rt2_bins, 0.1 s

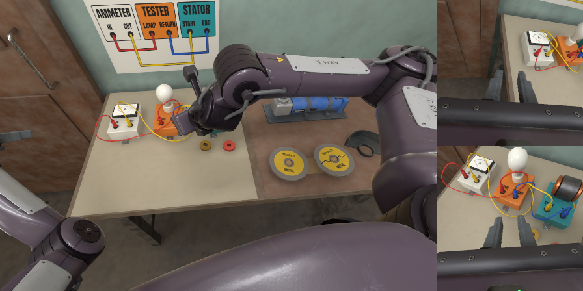R 511 -82 192, 69 20 -70, 26 -97 -2, 24. L 613 330 188, 62 -45 -64, -43 -88 20, 24. Base. Head -21 54. Camera 124 -26 597, 54 -21 -81, -36 -93 0

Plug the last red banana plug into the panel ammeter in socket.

0 126 117 129 128 128 128 200 128 128 128 128 128 128 199 128 128 128 128 128
